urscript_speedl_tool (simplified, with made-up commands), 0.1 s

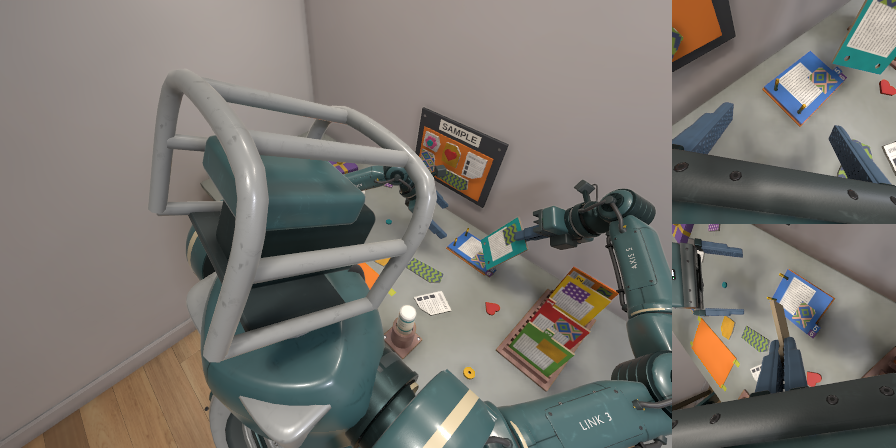R 408 599 497, -39 82 43, 90 43 -1, 4. L 273 690 646, 68 71 -18, -25 0 -97, 110. Base. Camera 774, -3 73 68, 100 4 0

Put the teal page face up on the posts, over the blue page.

right: speedl(in_tool([0.025, -0.014, 0.049, 0.08, 0.23, 0.70]), a=5)
right: rq_move(255)
left: speedl(in_tool([0.000, 0.000, 0.000, 0.00, 0.00, 0.00]), a=5)
left: rq_move(0)
set_base([0.000, 0.000, 0.00])
